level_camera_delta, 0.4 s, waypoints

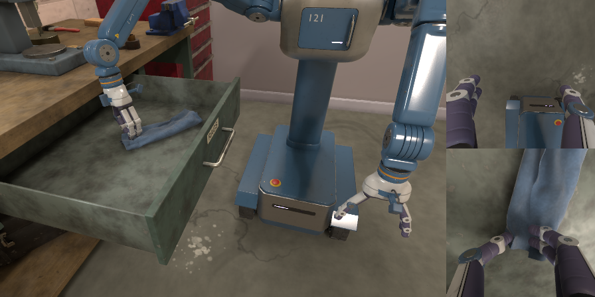R -297 436 692, 13 99 -12, 72 -17 -67, 26, tips 0 -23 145, 12 20 147, -12 20 147. L 352 546 427, -2 100 -5, -96 -1 30, 126, tips 0 75 145, 12 -74 147, -12 -74 147. Camera 1085, -2 59 81, 100 3 0

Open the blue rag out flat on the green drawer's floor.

R576395500514518513547t500478501i500523500m500523500 L500500500500500500500
